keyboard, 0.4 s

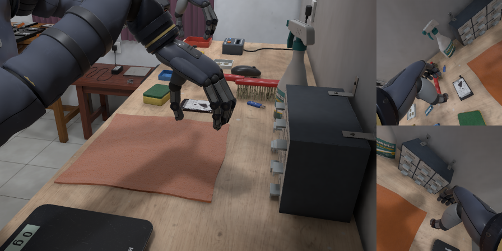R 18 263 537, 0 100 0, 98 0 -21, 55, tips 15 13 124, 21 81 126, 4 83 125, -12 83 122, -27 84 109. L 15 217 950, 0 100 0, -98 0 21, 54, tips 15 -13 124, 21 -81 126, 4 -83 125, -12 -83 122, -27 -84 109. Camera 1233, 0 47 88, 100 0 0

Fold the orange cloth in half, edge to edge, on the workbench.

R> d2 f45 s3 x21 thumb 0 1 0 index 0 -5 0 middle 0 -3 0 ring 0 -4 0 little 0 -2 0 L> d27 f55 s61 x21 thumb 0 -1 0 index 0 5 0 middle 0 3 0 ring 0 4 0 little 0 2 0
